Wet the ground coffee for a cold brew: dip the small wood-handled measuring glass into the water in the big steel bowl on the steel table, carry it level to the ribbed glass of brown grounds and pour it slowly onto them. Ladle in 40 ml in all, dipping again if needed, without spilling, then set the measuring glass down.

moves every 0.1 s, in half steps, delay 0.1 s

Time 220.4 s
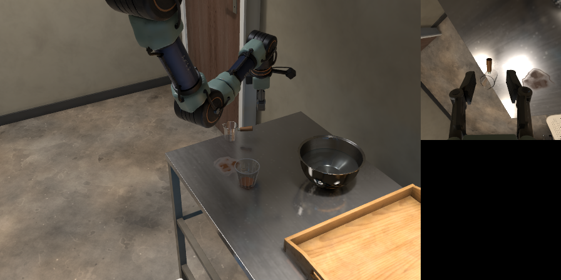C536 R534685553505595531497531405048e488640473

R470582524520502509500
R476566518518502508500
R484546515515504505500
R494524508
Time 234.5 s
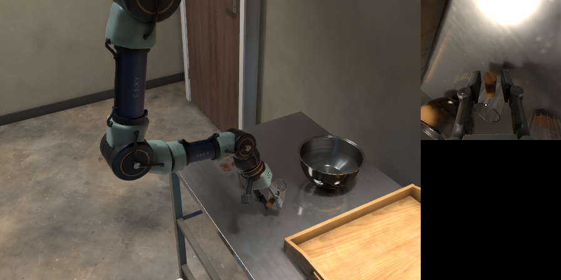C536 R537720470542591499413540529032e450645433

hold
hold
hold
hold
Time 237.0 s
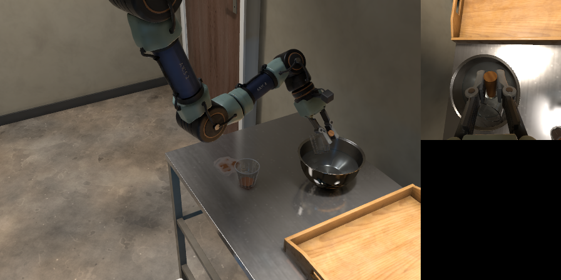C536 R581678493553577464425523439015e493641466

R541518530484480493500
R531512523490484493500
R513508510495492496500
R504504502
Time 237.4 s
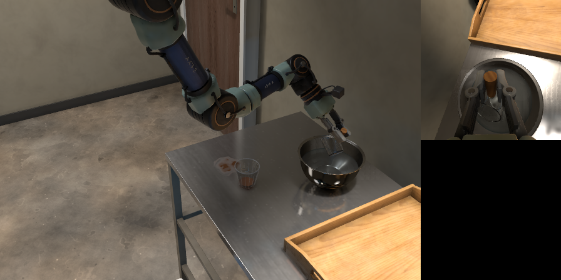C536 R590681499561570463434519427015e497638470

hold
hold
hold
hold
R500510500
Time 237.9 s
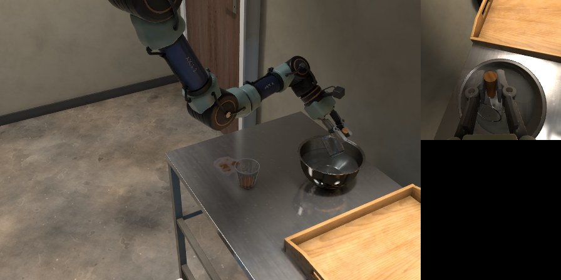C536 R590682499562569463434520427015e497638470

R500524500
R500540500
R502550501
R500554500
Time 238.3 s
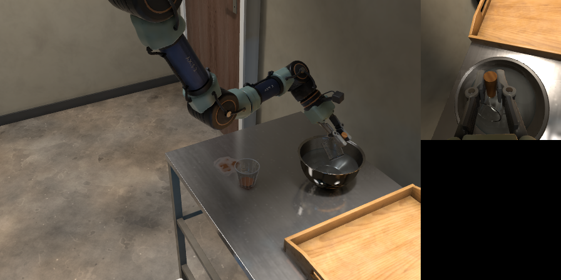C536 R590688499562569463434519427015e498638470

R499552502
R497546501
R500540500
R500534500
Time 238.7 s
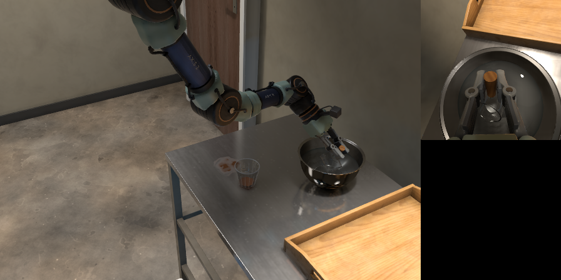C536 R590699499562569463434520427015e500636472

R500528500
R498518499
R500510500
R500502500
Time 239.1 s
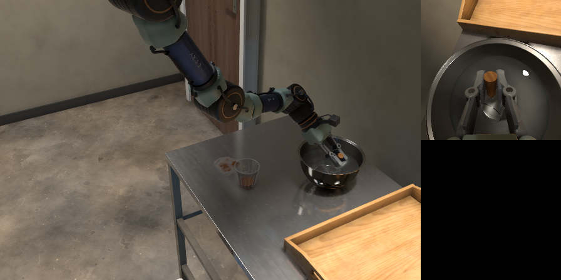C536 R590704499562569463434520427015e501635473

R501494503
R500486500
R500478500
R498472499
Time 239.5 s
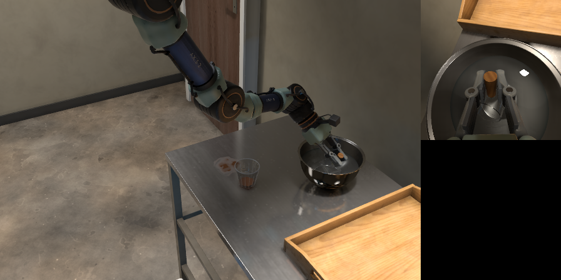C536 R590702499562570463435520427015e500636472

R500472500
R500478500
R502486501
R500492500
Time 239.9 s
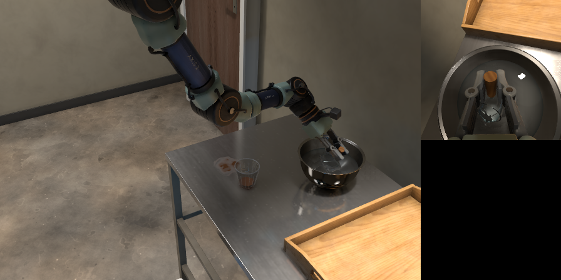C536 R590698499562570463435520427015e499637471

hold
hold
hold
R502496501504500502500
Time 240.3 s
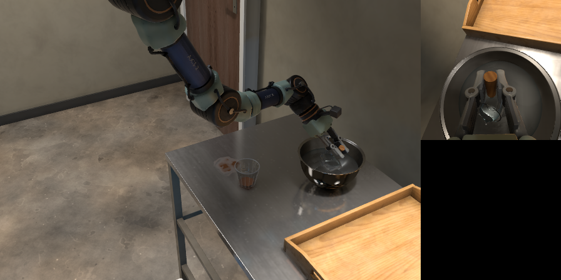C536 R590697499562569463434520427015e499637471

R503494499507500503500
R502490495515500507500
R503486493521500512500
R505482489528500515500
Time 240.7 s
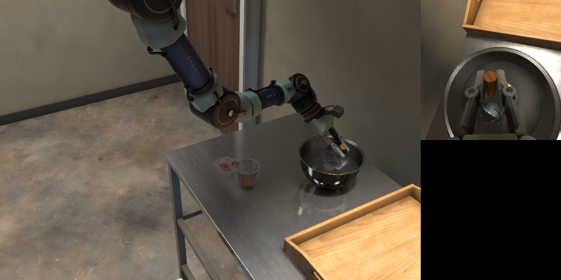C536 R590695499560573467434522428015e498638469

R506478492533500515500
R504482491532500517500
R506482492532500517500
R506482492534500518500
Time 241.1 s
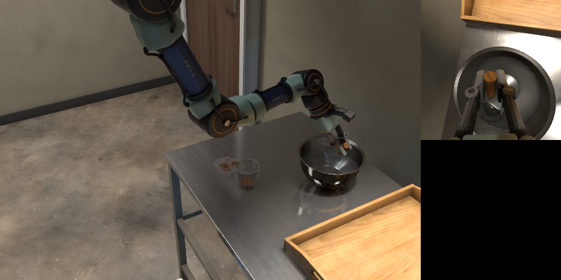C536 R591691497551585485431530434015e498640463

R503484493534500518500
R502486495534500518500
R502488495534500518500
R502490496532500517500
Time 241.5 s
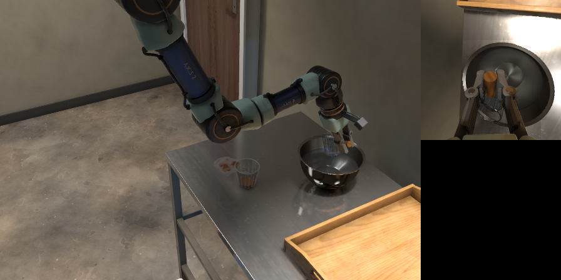C536 R592688495539592508427536442015e500640458

R501490498528500515500
R501492498523500513500
R503494499518500508500
hold
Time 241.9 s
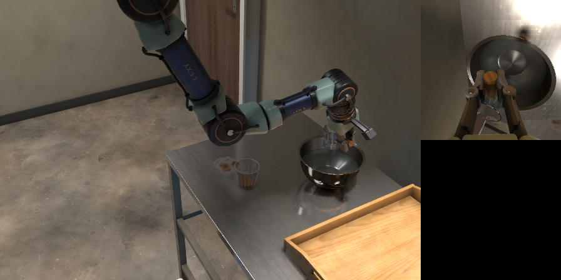C536 R592686495529591529422540451015e503639454

hold
hold
hold
hold
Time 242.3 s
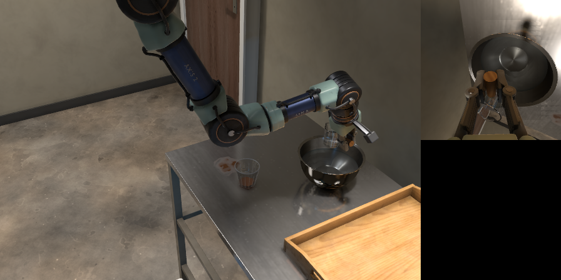C536 R593686495528591531422540452015e503639454

hold
hold
hold
hold
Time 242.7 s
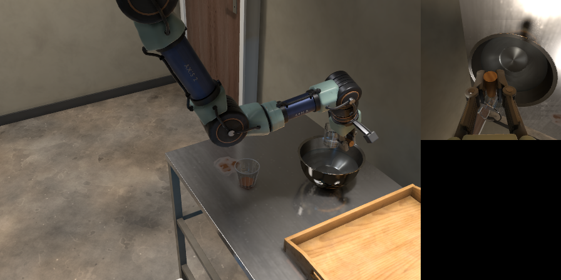C536 R592686495528591531422540452015e503639454

hold
hold
R500500500502500501500
hold
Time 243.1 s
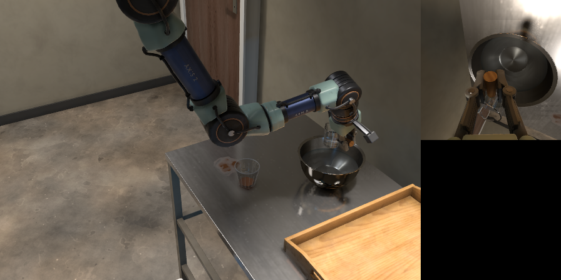C536 R592686495528591531422540452015e503639454

hold
hold
hold
R486498498500498500500
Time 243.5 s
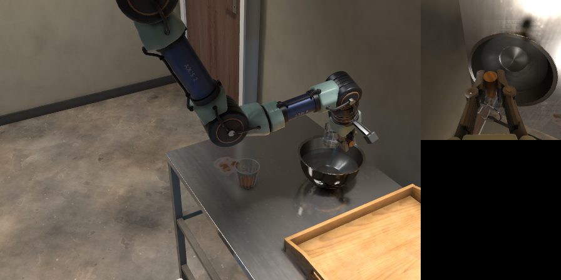C536 R592686495528591532422540452015e503639454

R471498496500494500500
R453500492500490500500
R441500489500488500500
R425502486499486502500
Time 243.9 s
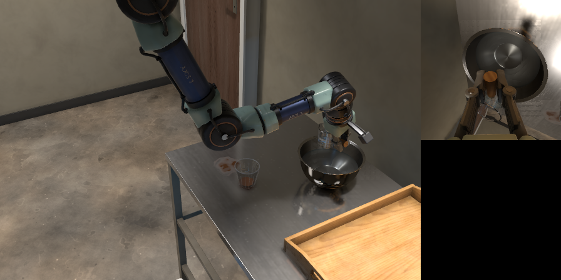C536 R587685494527591533424541449015e498641453

R414502485501484503500
R408504485502482501500
R408508485502482501500
R410514485499482502500
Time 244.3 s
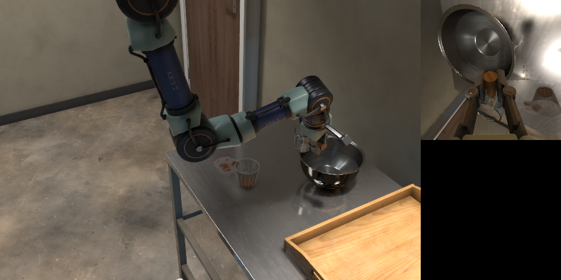C536 R569686490523591535430541441015e483646448

R414520487499482502500
R424524489498484499500
R434526490497486497500
R449524492493490492500
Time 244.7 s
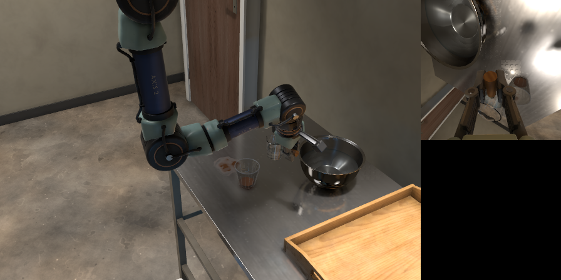C536 R550689488519591537439540432015e467647443

R468518494486492487500
R481508498481494483500
R491498500479498477500
R495492502478500475500
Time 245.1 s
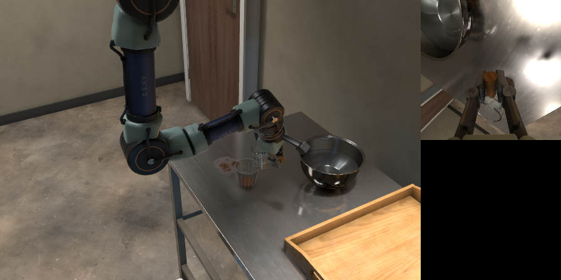C536 R542693486525592529447538424015e458647439

R497490503477500474500
R497490503477500474500
R496490505477500474500
R493492506479500477500
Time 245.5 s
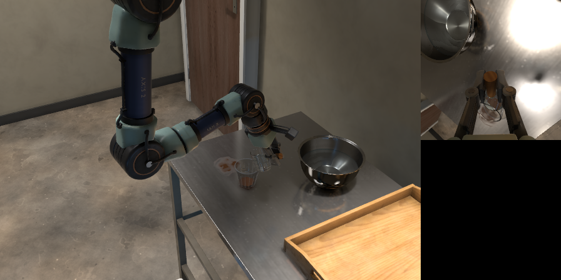C536 R541691487545589511455533417015e455646433

R493494506480500480500
R496496505485500484500
R498496505490500489500
hold
